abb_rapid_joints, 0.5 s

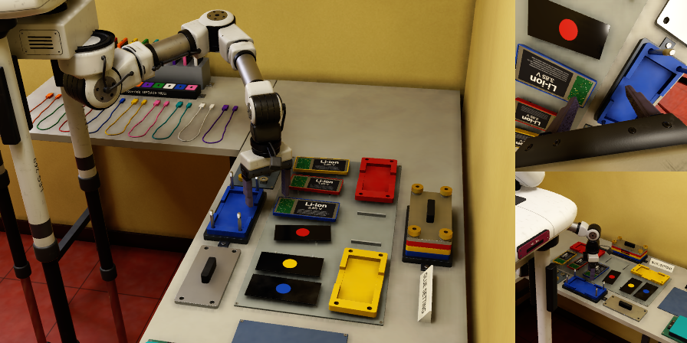R joints -51 97 98 122 88 79 -14, 646 -65 55, -1 -1 -100, -83 -56 1, 85. Torso joints 630. Base. Camera 827 -1415 929, -13 85 -51, 99 12 -4
MoveAbsJ [-51.2,96.6,98.2,121.6,88.2,79.3,-13.9], vmax, fine, tool0;
g_MoveTo 84.8;
Set_torso [629.6];
Set_base [0.0,0.0,0.0];

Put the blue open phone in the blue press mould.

MoveAbsJ [-45.9,96.4,99.1,106.1,86.3,79.5,-43.6], vmax, fine, tool0;
Set_base [-0.2,0.0,0.0];
